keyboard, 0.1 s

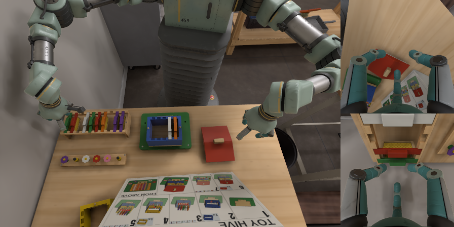R -473 605 293, -38 93 0, -45 -19 -87, 54, tips 0 -35 147, 30 17 147, -30 18 147. L 279 601 230, 0 100 0, 90 0 -44, 59, tips 0 38 146, 33 -19 147, -33 -19 147. Base. Camera 705, -3 89 46, 100 3 0

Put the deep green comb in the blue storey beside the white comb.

R> f4
